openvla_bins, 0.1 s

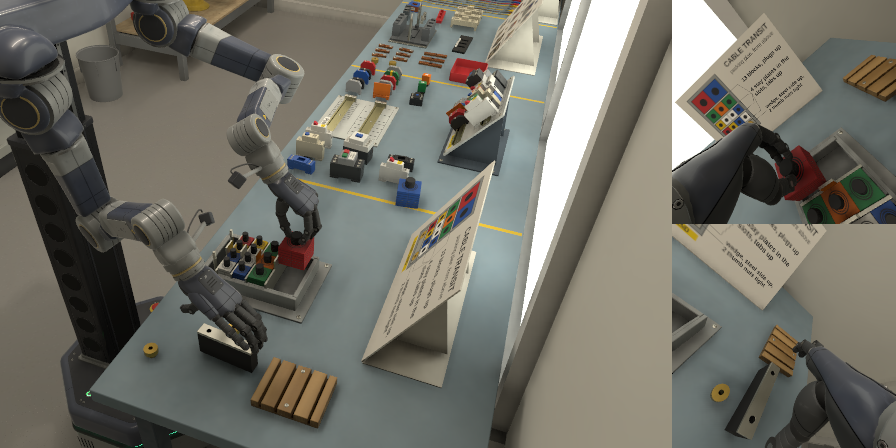R -210 196 1108, -9 82 57, 91 30 -29, 96, tips 15 -36 106, 21 130 107, 4 130 108, -12 131 105, -31 124 85. L -85 23 1279, -5 78 63, -92 -27 27, 19, tips 15 -29 124, 24 -64 125, 6 -63 125, -10 -43 56, -22 -42 51. Base. Camera 960, 5 -77 -63

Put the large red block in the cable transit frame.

128 128 128 128 128 128 255 128 128 128 128 128 128 128 128 128 128 128 128 128 128 128 126 130 130 128 128 128 10 128 128 128 128 128 128 128 128 128 128 128 128 128 128 128 128 128 128
